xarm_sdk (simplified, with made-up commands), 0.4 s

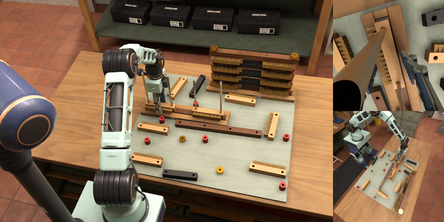R 609 78 888, -1 0 -100, 100 0 -1, 52. Base. Camera -403 -382 2131, 60 26 -76, 27 -96 -11
arm.set_servo_cartesian([608.9, 77.6, 888.2, -179.4, 0.2, 90.3])
arm.set_gripper_position(323)
base.move(0.0, 0.0, 0.0)

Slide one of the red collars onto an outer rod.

arm.set_servo_cartesian([608.0, 78.1, 918.9, -179.4, 0.2, 90.2])
base.move(-0.1, 0.1, 0.0)
